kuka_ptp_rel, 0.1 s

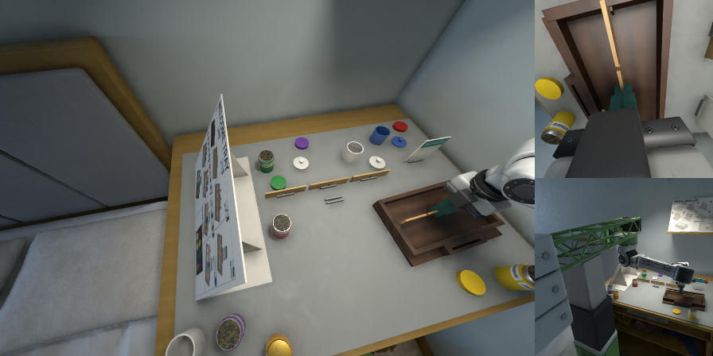R joints 105 86 -113 127 73 -75 -69, 593 -326 74, 0 0 -100, 100 7 0, 4. Torso joints 434. Base. Head -12 58. Camera 510 181 541, 52 -11 -85, -21 -98 0

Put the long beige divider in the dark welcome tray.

PTP_REL {A1 -0.12, A2 -0.65, A3 -0.71, A4 -0.50, A5 -0.84, A6 0.27, A7 -0.07}
GRIP(0.0)
